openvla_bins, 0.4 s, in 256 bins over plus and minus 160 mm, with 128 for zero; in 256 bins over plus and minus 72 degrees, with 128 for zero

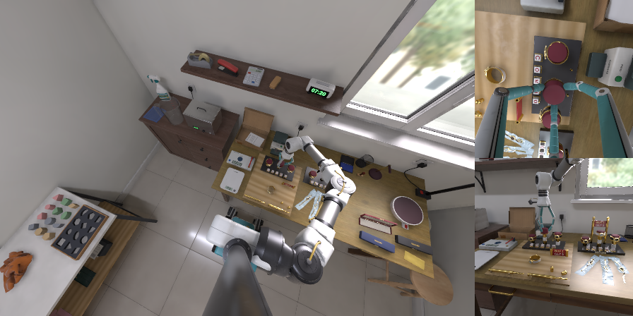R 343 38 1229, 0 42 91, 73 -62 29, 46, tips 0 -29 200, 26 15 200, -25 15 200. Base. Camera 1260, 0 -42 -91

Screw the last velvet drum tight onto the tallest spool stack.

127 129 129 128 157 191 40 128 146 122 105 115 119 150 115 119 128 128 128
